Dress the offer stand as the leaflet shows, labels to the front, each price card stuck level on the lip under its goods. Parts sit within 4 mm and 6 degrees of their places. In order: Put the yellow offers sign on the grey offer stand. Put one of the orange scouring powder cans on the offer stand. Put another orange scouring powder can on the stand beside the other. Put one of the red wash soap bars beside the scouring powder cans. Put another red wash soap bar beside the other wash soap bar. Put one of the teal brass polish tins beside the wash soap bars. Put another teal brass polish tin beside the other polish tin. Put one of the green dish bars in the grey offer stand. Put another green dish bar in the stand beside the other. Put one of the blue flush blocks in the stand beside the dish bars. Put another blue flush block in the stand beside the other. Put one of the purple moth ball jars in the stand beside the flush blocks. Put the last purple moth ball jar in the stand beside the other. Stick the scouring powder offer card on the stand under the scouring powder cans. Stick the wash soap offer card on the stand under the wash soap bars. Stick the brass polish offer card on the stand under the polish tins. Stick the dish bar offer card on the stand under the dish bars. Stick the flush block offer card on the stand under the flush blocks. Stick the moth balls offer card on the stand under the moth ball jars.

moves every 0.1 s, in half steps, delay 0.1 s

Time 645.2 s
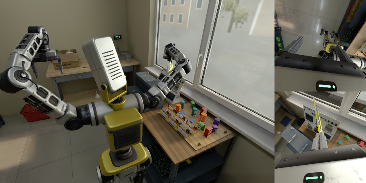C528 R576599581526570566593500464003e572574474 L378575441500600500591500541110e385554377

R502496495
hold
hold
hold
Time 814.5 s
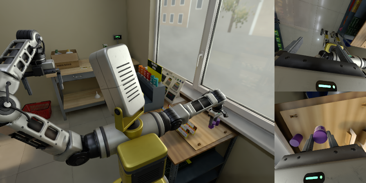C528 R647694475500600500418500442043e609605426 L401575392500600500591500542110e408555329

R445468489500418500500
R444468490500418500500
R444470490501418502500
R444470490501418502500
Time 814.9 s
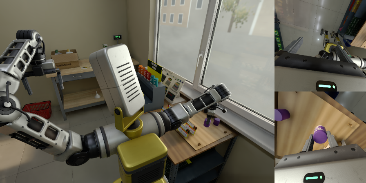C528 R635687473500600500467500405043e609593420 L401575392500600500591500542110e408555329

R445468489498420501500
R446468491500420500500e498478470
R446470491500418500500e499484467
R444470490500418500500
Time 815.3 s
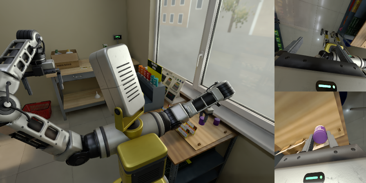C528 R623680471500600500528500404043e608586413 L401575392500600500591500542110e408555329

R444470490500418500500
R444474490499418503500
R442480491499418503500
R441484489500420500500
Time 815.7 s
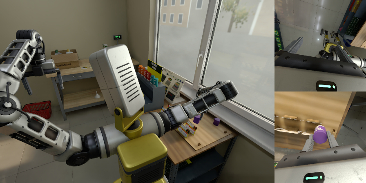C528 R611674469499600500579500439043e607583407 L401575392500600500591500542110e408555329

R439488490500420500500
R438492488500418500500
R438496488501418502500
R438498488501418502500e508514494
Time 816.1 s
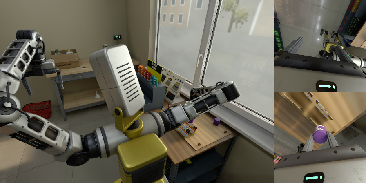C528 R597672466500600500600500496043e607582404 L401575392500600500591500542110e408555329

R437500489500418500500
R437500489500420500500
R437500489500420500500
R437500489500418500500
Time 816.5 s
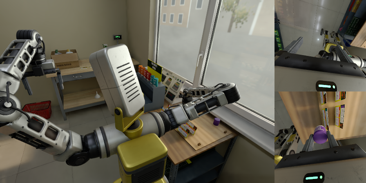C528 R584672464500600500584500555043e608584403 L401575392500600500591500542110e408555329

R438500488498418501500
R438500488498418501500
R438500488501420502500
R438500488501422502500
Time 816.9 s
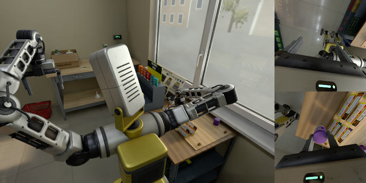C528 R570672461500600500536500593043e610588407 L401575392500600500591500542110e408555329

R446498491500432500500
R461500493500450500500
R476500496500470500500
R490500498500488500500
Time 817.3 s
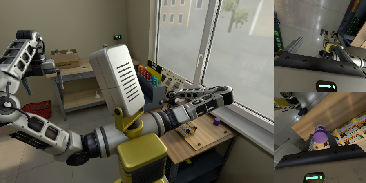C528 R560672459500600500491500600043e610593413 L401575392500600500591500542110e408555329

hold
hold
hold
B502500500
B508500500
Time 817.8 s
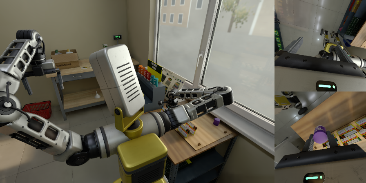C528 R559672459500600500489500599043e611594414 L401575392500600500591500542110e408555329

B517500500
B526500500
B534500500
B541500500
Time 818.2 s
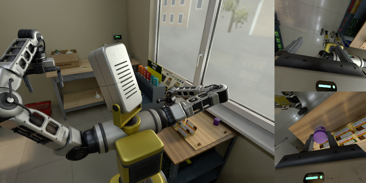C528 R556671467500600500489500599043e608594419 L398575399500600500591500542110e405555335

B548500499
B554500499
B559500500
B563500500
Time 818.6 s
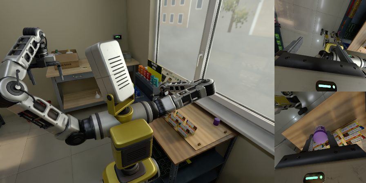C528 R547671486500600500489500599043e599594438 L388575419500600500591500542110e396555353

B566500499
B569500499
B570500500
B570500500
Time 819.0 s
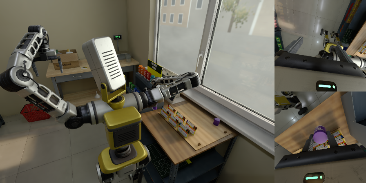C528 R534671513500600500489500599043e587594464 L376575446500600500591500542110e384555379

B569500499
B566500499
B563500500
B559500500
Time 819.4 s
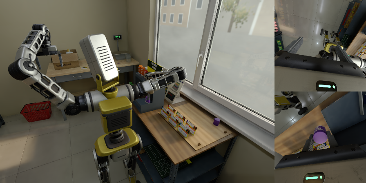C528 R522672540500600500489500599043e575594491 L363575473500600500591500542110e371555407

B554500499
B548500499
B541500500
B534500500
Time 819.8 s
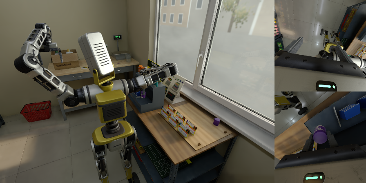C528 R512672561500600500489500599043e565594512 L354575494500600500591500542110e361555429

B526500500
B518500500
B509500500
hold
